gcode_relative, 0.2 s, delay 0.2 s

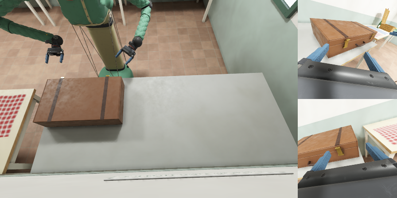R 418 -289 997, 98 1 -18, 1 -100 0, 110. L 412 280 986, 73 -65 -21, -66 -75 0, 110. Base. Camera 1229 511 1894, -44 -1 -90, 2 100 -2

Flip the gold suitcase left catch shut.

G4 P0
